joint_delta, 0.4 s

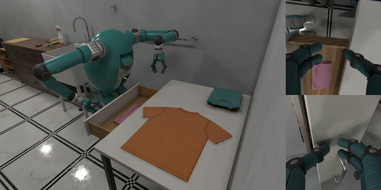R joints -26 83 -58 123 -107 -69 -40, 131 -343 721, 88 26 -40, -38 -10 -92, 12, tips 0 -15 145, 12 15 146, -12 15 146. L joints 98 56 -63 129 -90 94 93, 371 94 881, 0 -2 -100, 100 -1 0, 40, tips 0 29 145, 12 -28 146, -12 -28 147. Torso joints 403. Base. Camera 927 -1049 1408, -46 73 -50, 86 50 -6

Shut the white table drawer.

R526520526521546531498502t500499500i500500500m500500500 L500500500499500500500499t500500500i500500500m500500500 B500500500
